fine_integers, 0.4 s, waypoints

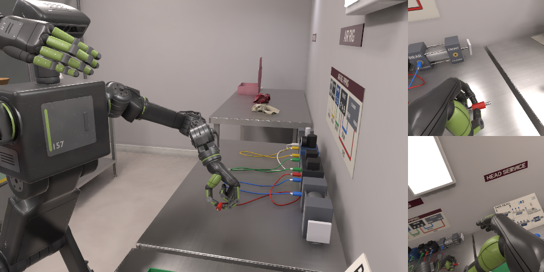R 335 -137 481, 21 80 -56, 98 -18 10, 96, tips 15 -12 123, 21 106 124, 4 106 125, -13 107 122, -28 104 102. L 483 173 59, 3 -50 -86, -92 -34 17, 2, tips 18 -34 106, 19 -57 108, 7 -45 63, -10 -44 55, -22 -42 51. Base. Camera 893 -571 520, -51 82 -28, 85 53 0
33487,-13697,48087,-17949,-15723,-10536,9600,1496,-1203,12307,2111,10565,12424,395,10634,12532,-1254,10669,12162,-2814,10437,10222,48276,17278,5865,22359,-14841,4362,189,1791,-3407,10636,1884,-5684,10814,653,-4508,6272,-1013,-4351,5543,-2215,-4195,5072,0,0,0

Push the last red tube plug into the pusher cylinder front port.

33511,-13705,48082,-17946,-15730,-10543,9600,1492,-1200,12307,2112,10562,12425,393,10631,12533,-1256,10666,12164,-2815,10434,10224,51357,19066,6174,24730,-10024,4840,2,1883,-4432,10121,2056,-4672,10286,655,-4476,6329,-1059,-4388,5481,-2157,-4153,5014,-34,72,1
